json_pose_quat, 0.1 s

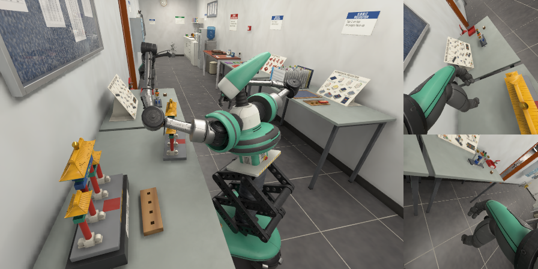R 423 -298 133, 0 0 -100, 100 9 0, 51, tips 15 14 124, 24 80 125, 7 80 125, -10 41 66, -21 39 59. L 546 253 370, 0 0 -100, -93 38 0, 40, tips 15 -19 124, 24 -74 125, 6 -74 125, -10 -40 66, -22 -39 59. Base. Camera -368 855 672, 57 -65 -50, -74 -67 3
{"right": {"position": [0.423, -0.298, 0.133], "rotation": [0.002, 0.676, 0.737, 0.001], "gripper": 0.051, "thumb": [0.015, 0.014, 0.124], "index": [0.024, 0.080, 0.125], "middle": [0.007, 0.080, 0.125], "ring": [-0.010, 0.041, 0.066], "little": [-0.021, 0.039, 0.059]}, "left": {"position": [0.546, 0.253, 0.370], "rotation": [0.000, 0.559, -0.829, -0.001], "gripper": 0.040, "thumb": [0.015, -0.019, 0.124], "index": [0.024, -0.074, 0.125], "middle": [0.006, -0.074, 0.125], "ring": [-0.010, -0.040, 0.066], "little": [-0.022, -0.039, 0.059]}, "base": [0.000, 0.000, 0.000]}

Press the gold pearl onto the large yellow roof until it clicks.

{"done": true}
